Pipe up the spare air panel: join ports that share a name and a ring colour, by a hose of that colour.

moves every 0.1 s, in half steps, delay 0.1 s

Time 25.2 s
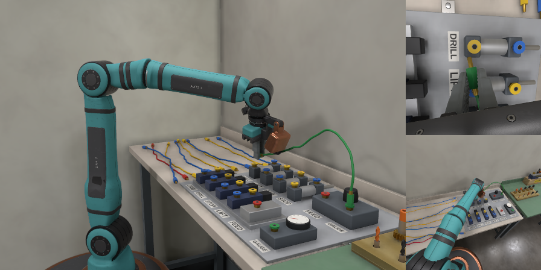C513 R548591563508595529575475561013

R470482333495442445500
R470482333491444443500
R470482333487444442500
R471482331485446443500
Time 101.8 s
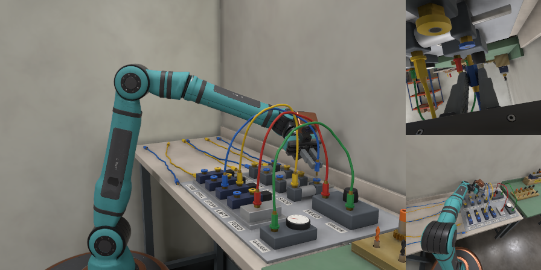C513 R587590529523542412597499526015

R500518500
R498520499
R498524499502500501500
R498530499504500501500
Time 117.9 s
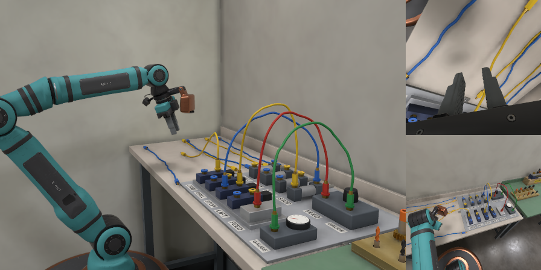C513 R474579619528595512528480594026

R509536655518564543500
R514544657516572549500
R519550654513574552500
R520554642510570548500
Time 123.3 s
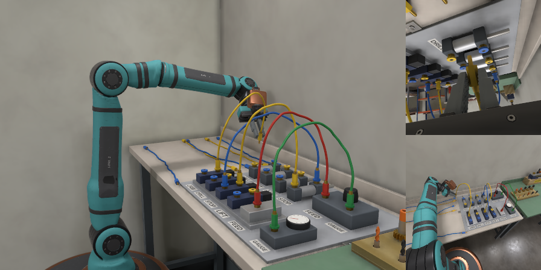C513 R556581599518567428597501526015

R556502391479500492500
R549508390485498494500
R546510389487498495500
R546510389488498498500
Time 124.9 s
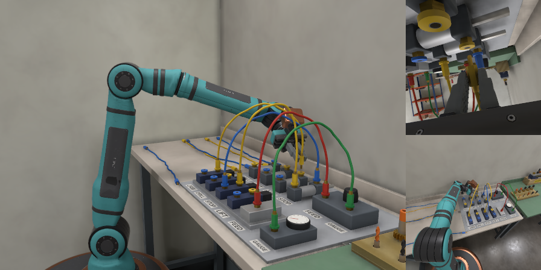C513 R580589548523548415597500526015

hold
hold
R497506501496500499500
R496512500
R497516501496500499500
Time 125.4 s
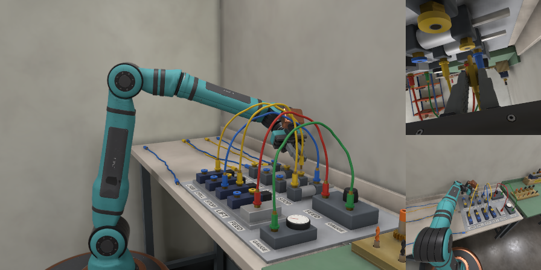C513 R580590548523547415597500526015

R498516499
R498520499
R498524499
R497530497504500501500
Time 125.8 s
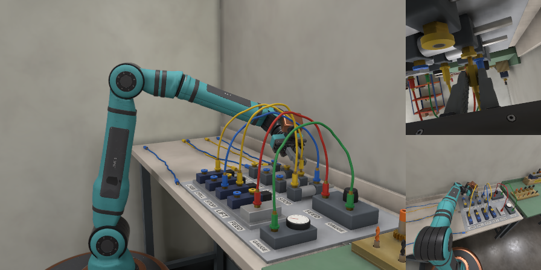C513 R580593548523546414597500526015

R500536496507500503500
R500536496509502503500
R500536494509502503500
R500534496
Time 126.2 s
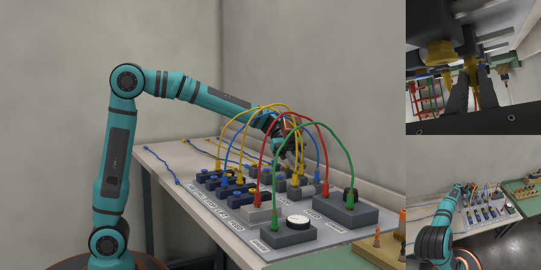C513 R580596548523547415597499526015

R500530496
R499514497504500501500
R498500499498500499500
R498496499
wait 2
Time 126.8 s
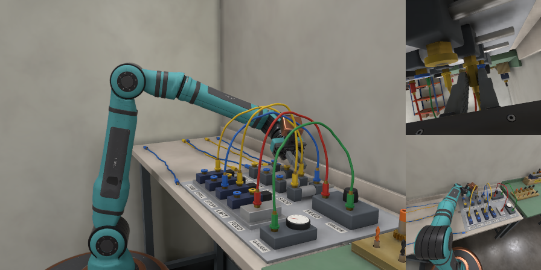C513 R580596548523546414597499526015

hold
R498496499498500499511
hold
hold
R496496499500500500500
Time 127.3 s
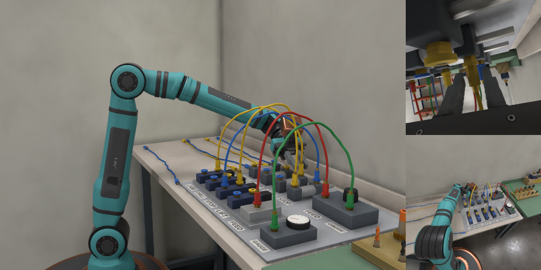C513 R580596548523546414597499525026

hold
hold
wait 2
R492486521
R483476541500498504500
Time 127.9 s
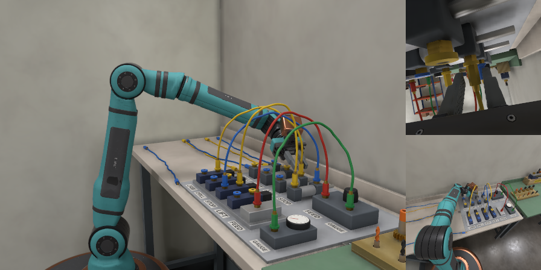C513 R580596548523546414597499525026

R461464558499490519500
R436458564499480538500
R403458555497464565500
R374462545497450588500
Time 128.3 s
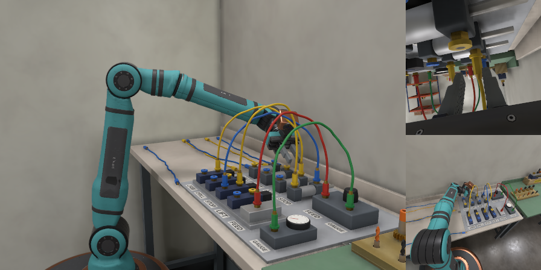C513 R575591555523547415595508530026

R356466536498438604500
R351466532497430610500
R350468531497424610500
R348470531498420608524
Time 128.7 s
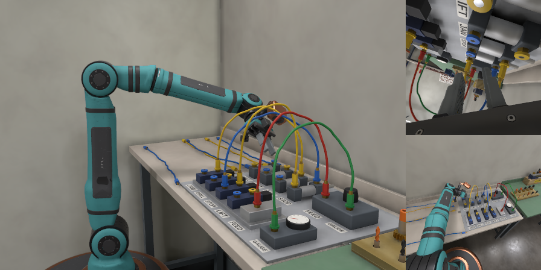C513 R554586562521557421565553555026

R348478531501416605500
R348488531503414601500
R348502531504410599500
R348514531503406595500
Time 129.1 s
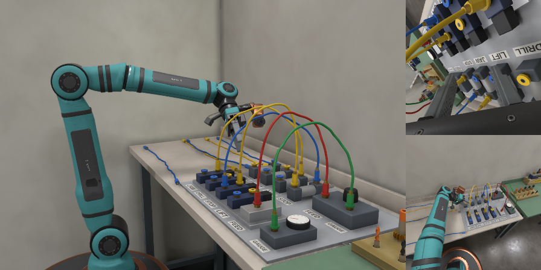C513 R529582567518568429495572569050

R348524531504404591500
R348532531506400588500
R348536531507398586500
R350538530508396582500
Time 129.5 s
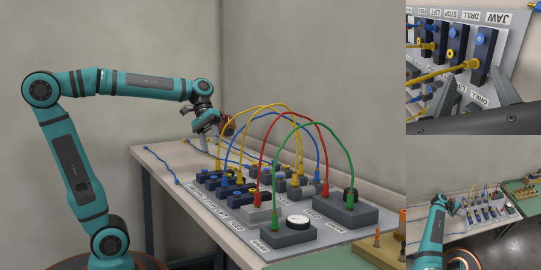C513 R505585573515578439428551547050

R360540527509402574500
R376544522510410564500
R412552512509436546500
R451556501505462527500
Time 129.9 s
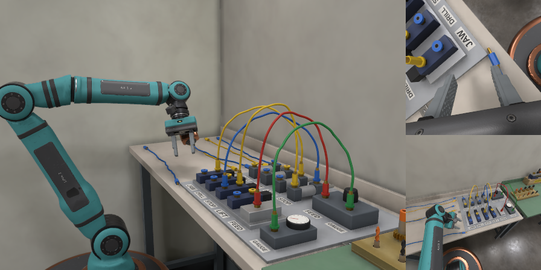C513 R482592577511586450401512498050

R480544497
hold
hold
hold
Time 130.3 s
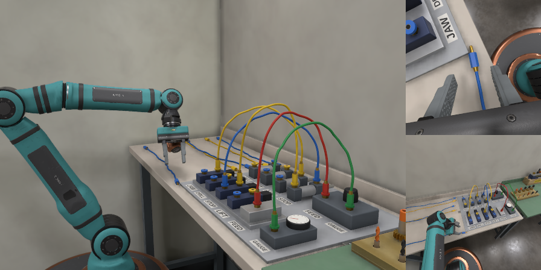C513 R475599577509588453402500481050

hold
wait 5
R500512494500498500474
R503528486
R505544476
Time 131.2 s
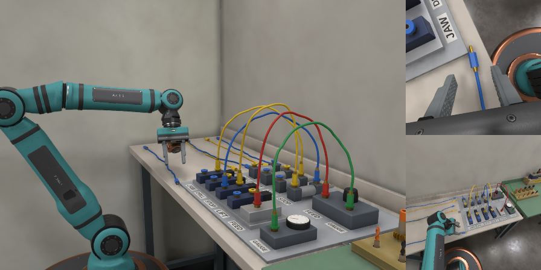C513 R475600577509588454402500482050

R505552470
R505550470
R503544475
R505536481
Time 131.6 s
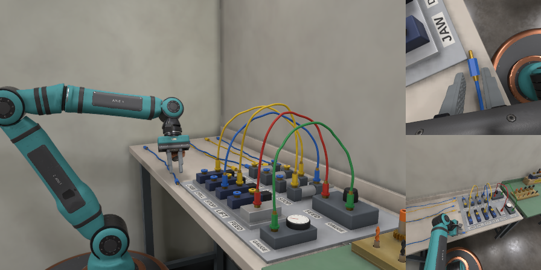C513 R476608572509588454402500481024

R504530484
R502520488498500499500
hold
hold
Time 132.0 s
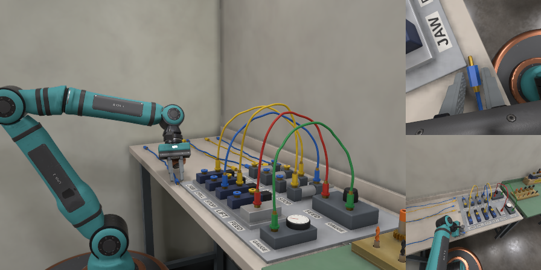C513 R477613569509588453402500481024

hold
R499500502500500500476
hold
hold
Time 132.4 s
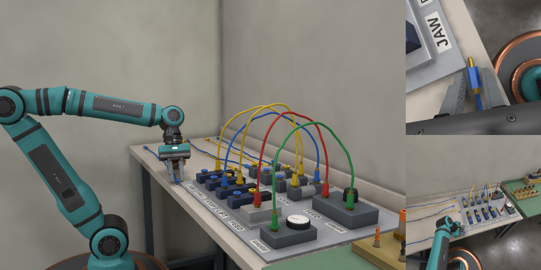C513 R477614569509588453402500481017

hold
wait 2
R500478500
R500454500503502497500
R504424500514510486500
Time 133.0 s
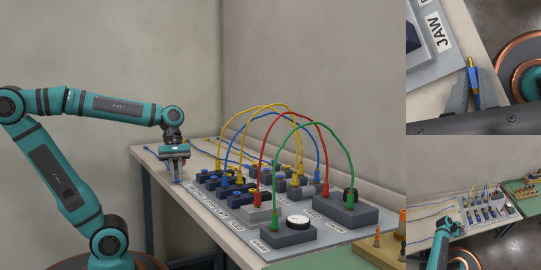C513 R477613569509588453402500481015

R511408498526522471500
R516416497541534460500
R520432497550540450500
R523448496556544448500
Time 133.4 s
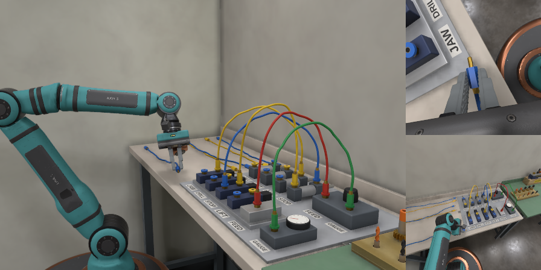C513 R478601569516591463401514492015

R525456496559544451500
R525462496558544458500
R525464496559542462500
R523466496560540465500
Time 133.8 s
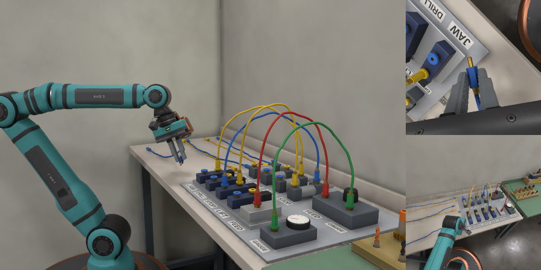C513 R482593569535593487410537524015

R523466496561540469500
R521466495562538472500
R524466494565536475500
R524466494570536477500
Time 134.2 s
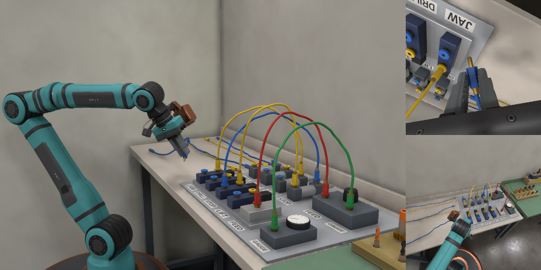C513 R486588568551586509426538556015

R526464495574536479500
R535472485575534477500
R550484468572534472500
R561504452560532471500
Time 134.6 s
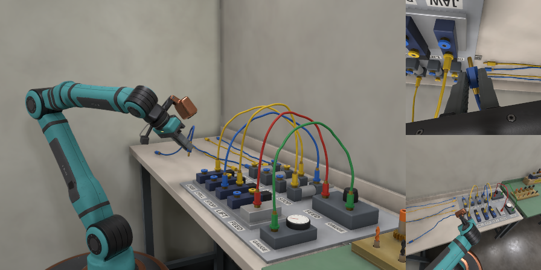C513 R490582567565571529444518581015

R563522445540526472500
R550536452523518479500
R532544467509512486500
R515536482
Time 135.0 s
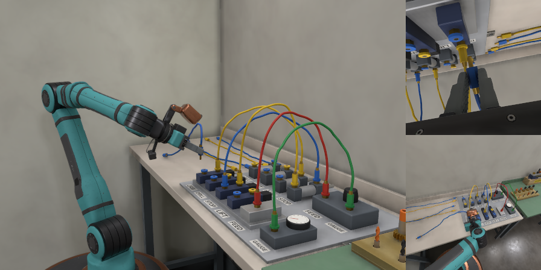C513 R499585560579551535459501591015

R505522493
hold
hold
hold
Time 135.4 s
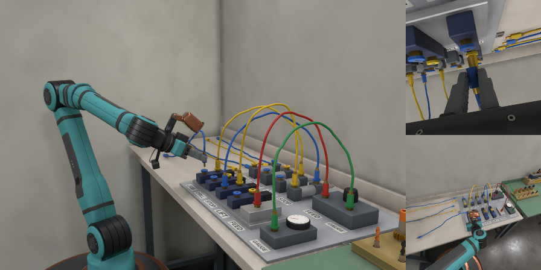C513 R501589558581548533462501592015

R498500499
R498506499503500499500
R497510497505500498500
R499514497
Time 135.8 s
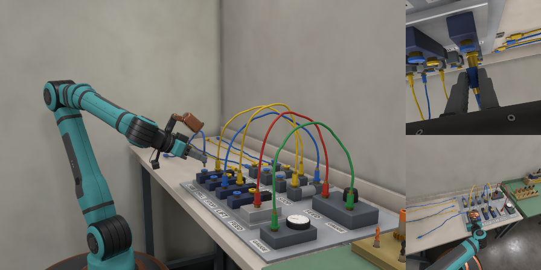C513 R501590558581548533461501592015

R499516497
R499520497
R498524499
R500532500500500504500
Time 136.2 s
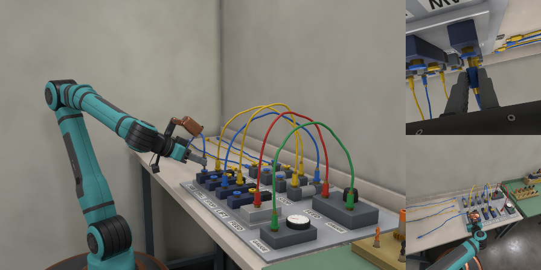C513 R501593558582546534461500592015

R502538501497500507500
R504538501497500509500
R504536501
R504534501
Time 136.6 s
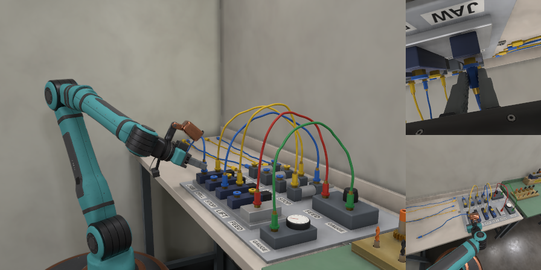C513 R501596558581547534462500592015

R504532501
R502516501500498506500
R500500500502498501500
R498496499
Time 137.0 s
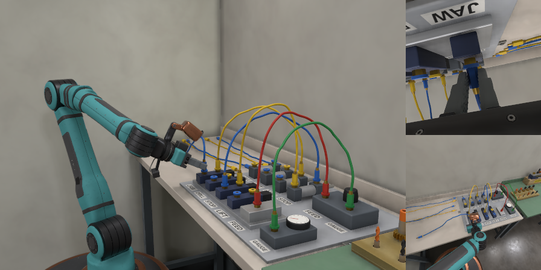C513 R501596558582546534462500592015

hold
hold
hold
R498496499502500501511
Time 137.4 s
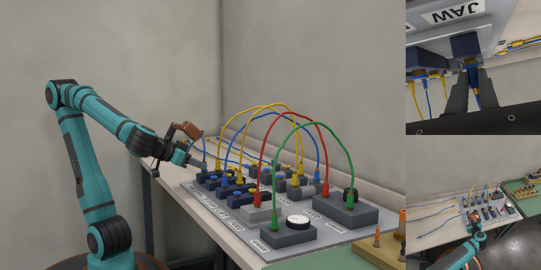C513 R501596557582547534461500592015

hold
hold
hold
hold
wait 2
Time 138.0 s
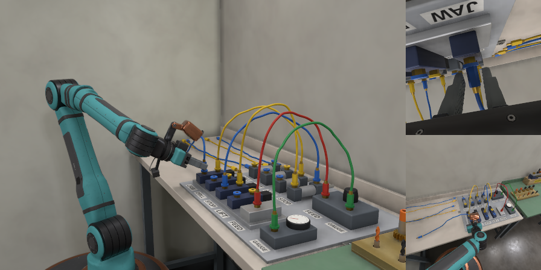C513 R501596557581547535461499592026

hold
hold
R499498497
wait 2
R482490491
R461478485
R432458481497500501500
R415440488495500507500
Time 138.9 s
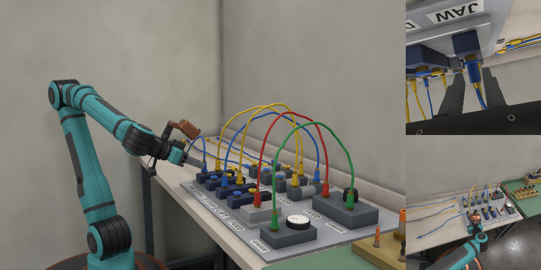C513 R498594556581546535461499592026

R408418513492504522500
R414404541489508536500
R434410557487510540500
R456428556489512534500
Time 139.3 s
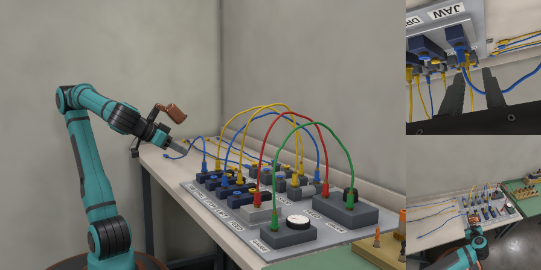C513 R484581559576558531463499593026

R474442548491512529500
R481448544492512527500
R483452545492512527500
R481456544494512523500
